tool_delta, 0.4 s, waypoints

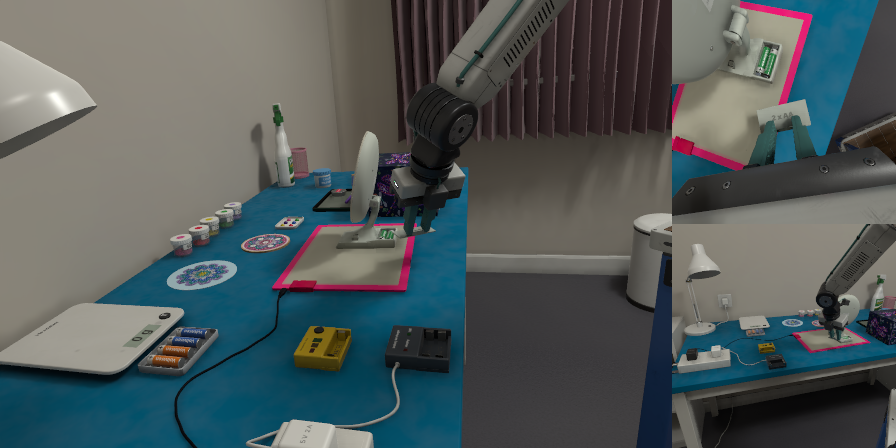R 120 286 809, -13 89 43, 96 0 28, 23. Camera 364, -3 32 95, 100 9 0

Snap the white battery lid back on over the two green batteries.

R557513525533499435478
